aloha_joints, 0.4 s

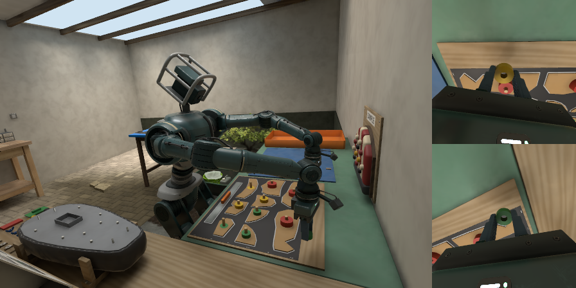R joints 95 30 -113 59 -76 75 -142, 596 -259 85, 0 -1 -100, -20 -98 1, 31. L joints 92 14 -109 55 102 -76 26, 595 114 84, 1 0 -100, -23 -97 0, 36. Torso joints 398. Base. Camera 637 -907 559, -44 86 -25, 90 43 -10
[1.613, 0.242, -1.901, 0.966, 1.785, -1.330, 0.456, 0.33, 1.651, 0.526, -1.968, 1.034, -1.330, 1.309, -2.475, 0.28, 0.398, 0.000, 0.000, 0.000]

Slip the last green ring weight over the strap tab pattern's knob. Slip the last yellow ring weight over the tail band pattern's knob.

[1.729, 0.472, -1.954, 1.537, 1.724, -1.271, 0.853, 0.24, 1.777, 0.761, -2.028, 1.595, -1.424, 1.274, -2.383, 0.19, 0.398, 0.000, 0.000, 0.000]
